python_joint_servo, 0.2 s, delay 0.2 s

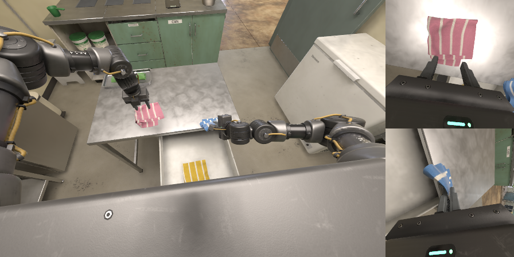R joints 45 47 -89 124 -4 -66 2, 479 -176 927, 68 20 -70, 71 2 70, 3. L joints 95 18 -124 78 -56 6 -25, 610 204 957, 9 0 -100, 4 -100 0, 55. Torso joints 856. Base. Head -7 60. Camera 116 -8 1534, 49 -6 -87, -12 -99 0
right.servo_j([0.780, 0.812, -1.550, 2.171, -0.064, -1.154, 0.029])
right.gripper.move(0.003)
left.servo_j([1.650, 0.312, -2.161, 1.366, -0.986, 0.107, -0.439])
left.gripper.move(0.055)
torso.move(0.856)
base.move(0.000, 0.000, 0.000)
head.move(-0.122, 1.050)

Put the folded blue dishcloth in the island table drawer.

right.servo_j([1.053, 0.730, -1.559, 2.244, -1.014, -1.086, 1.011])
right.gripper.move(0.002)
